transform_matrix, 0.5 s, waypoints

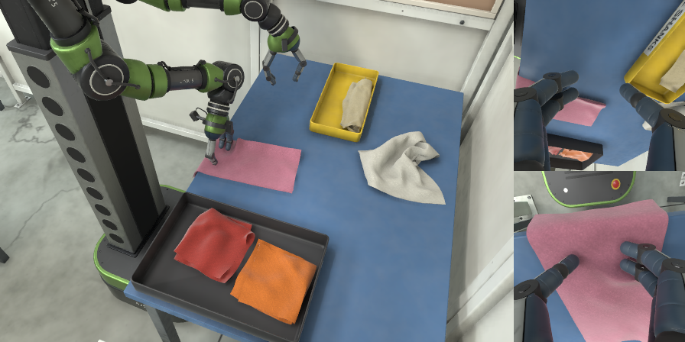R 273 36 18, 0 0 -100, 1 100 0, 48, tips 0 -33 145, 12 32 146, -12 32 147. L 381 276 152, 11 -11 -99, 91 42 5, 49, tips 0 33 145, 12 -32 146, -12 -33 146. Base. Camera 687 -691 892, -25 61 -75, 93 38 0
right matrix: -1.000 0.009 -0.002 0.273 0.009 1.000 -0.002 0.036 0.002 -0.002 -1.000 0.018; gripper: 0.048; thumb: 0.000 -0.033 0.145; index: 0.012 0.032 0.146; middle: -0.012 0.032 0.147
left matrix: -0.406 0.908 0.106 0.381 0.903 0.416 -0.107 0.276 -0.141 0.052 -0.989 0.152; gripper: 0.049; thumb: 0.000 0.033 0.145; index: 0.012 -0.032 0.146; middle: -0.012 -0.033 0.146
base: 0.000 0.000 0.000

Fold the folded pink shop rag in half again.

right matrix: -0.999 -0.042 0.000 0.273 -0.042 0.999 -0.002 0.036 0.000 -0.002 -1.000 0.032; gripper: 0.062; thumb: 0.000 -0.041 0.146; index: 0.012 0.038 0.147; middle: -0.012 0.040 0.147
left matrix: -0.394 0.910 0.131 0.379 0.906 0.408 -0.107 0.270 -0.151 0.076 -0.986 0.151; gripper: 0.061; thumb: 0.000 0.039 0.145; index: 0.012 -0.038 0.146; middle: -0.012 -0.039 0.146
